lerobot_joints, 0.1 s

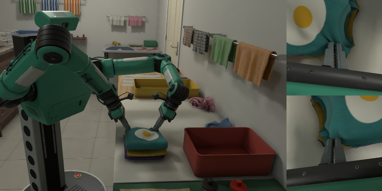R joints 126 2 -121 123 -107 42 92, 436 100 70, 36 30 -88, 62 -78 -1, 5. L joints 99 43 -103 95 -56 83 -95, 548 177 73, -37 -29 -88, -61 79 -1, 4. Torso joints 504. Base. Camera 1054 -715 610, -52 78 -34, 83 56 3
{"right_j1.pos": 126.4, "right_j2.pos": 1.6, "right_j3.pos": -121.2, "right_j4.pos": 122.6, "right_j5.pos": -106.9, "right_j6.pos": 42.0, "right_j7.pos": 91.9, "right_grip.pos": 4, "left_j1.pos": 99.0, "left_j2.pos": 43.0, "left_j3.pos": -103.4, "left_j4.pos": 95.1, "left_j5.pos": -56.3, "left_j6.pos": 83.5, "left_j7.pos": -95.0, "left_grip.pos": 4, "t1.pos": 504.5, "forward.pos": 0.0, "left.pos": 0.0, "turn_left.pos": 0.0}

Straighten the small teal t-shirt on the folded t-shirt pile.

{"right_j1.pos": 126.3, "right_j2.pos": 1.3, "right_j3.pos": -121.1, "right_j4.pos": 122.5, "right_j5.pos": -106.9, "right_j6.pos": 42.0, "right_j7.pos": 92.1, "right_grip.pos": 6, "left_j1.pos": 99.0, "left_j2.pos": 43.2, "left_j3.pos": -103.5, "left_j4.pos": 95.3, "left_j5.pos": -56.4, "left_j6.pos": 83.5, "left_j7.pos": -95.1, "left_grip.pos": 6, "t1.pos": 504.5, "forward.pos": 0.0, "left.pos": 0.0, "turn_left.pos": 0.0}
